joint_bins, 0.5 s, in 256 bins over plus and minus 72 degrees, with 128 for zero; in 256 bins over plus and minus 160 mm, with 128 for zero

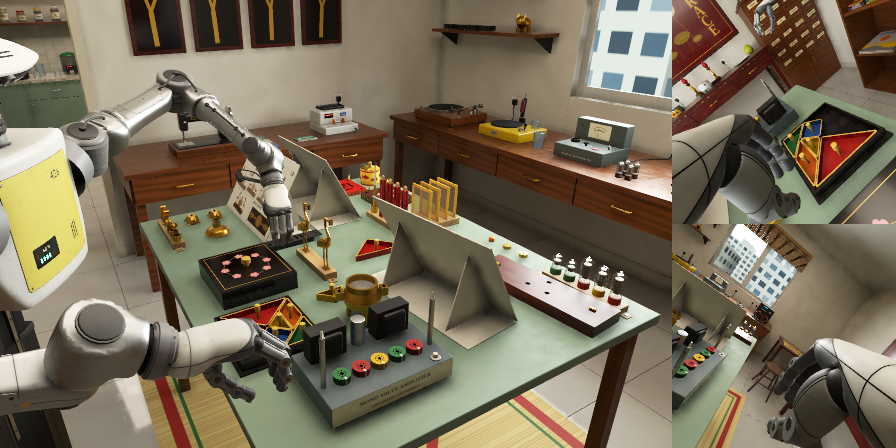R joints 24 98 -41 130 25 -18 67, 577 -346 310, 38 18 -91, 82 38 42, 27, tips 15 29 134, 25 72 136, 6 72 135, -11 73 131. L joints 71 94 -89 119 129 -34 -56, 503 356 185, 2 -8 -100, -35 93 -8, 27, tips 15 -29 134, 25 -72 136, 6 -72 135, -11 -73 131. Torso joints 792. Base. Camera 696 -877 784, -2 91 -41, 100 1 -2

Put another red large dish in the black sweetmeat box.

127 127 128 128 127 128 128 66 128 128 128 128 128 128 128 128 128 128 128 128 135 139 132 111 136 115 134 65 128 128 128 128 128 128 128 128 128 128 128 128 130 128 128 128
